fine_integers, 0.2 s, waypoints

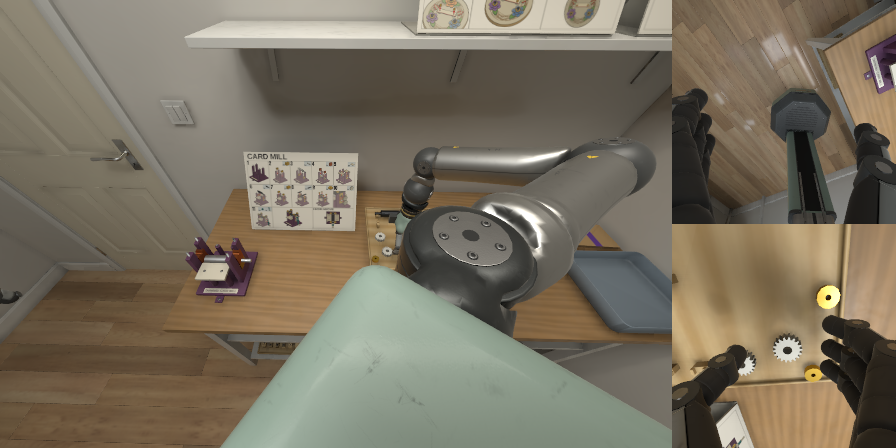R 201 -582 79, 1 -2 -100, -55 84 -2, 68, tips 0 -44 145, 23 42 147, 0 42 147, -23 42 147. L 594 191 372, 0 0 -100, 0 -100 0, 126, tips 0 76 145, 23 -74 147, 0 -74 147, -23 -74 147. Base. Head -54 48. Camera 100 -66 700, 39 -54 -75, -81 -59 0
20126,-58158,7944,8968,-30105,403,6833,0,-4411,14490,2303,4208,14687,0,4192,14678,-2303,4177,14664,59407,19137,37248,-31406,3,34,12610,0,7574,14486,2303,-7406,14654,0,-7406,14654,-2303,-7406,14654,0,0,0,-9375,8384

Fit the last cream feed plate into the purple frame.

15309,-62435,7926,8962,-30025,290,6836,0,-4367,14489,2303,4201,14689,0,4186,14681,-2303,4172,14667,59419,19122,37280,-31412,4,34,12610,0,7574,14486,2303,-7406,14654,0,-7406,14654,-2303,-7406,14654,-4,-4,2,-9370,8384
